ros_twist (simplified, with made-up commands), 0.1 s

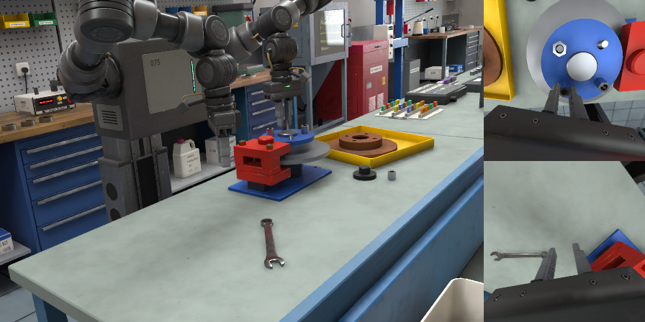R 460 -160 142, 0 0 -100, -79 61 0, 32. L 393 181 157, 0 1 -100, -32 -95 -1, 18. Base. Camera 1210 -950 459, -63 72 -29, 76 64 -7

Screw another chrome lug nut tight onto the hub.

right_twist: {linear: {x: 0.000, y: 0.000, z: 0.000}, angular: {x: 0.00, y: 0.00, z: 0.00}}
right_gripper: {position: 0.032}
left_twist: {linear: {x: 0.000, y: 0.000, z: 0.000}, angular: {x: 0.01, y: -0.03, z: -2.07}}
left_gripper: {position: 0.010}
cmd_vel: {linear: {x: 0.000, y: 0.000}, angular: {z: 0.00}}
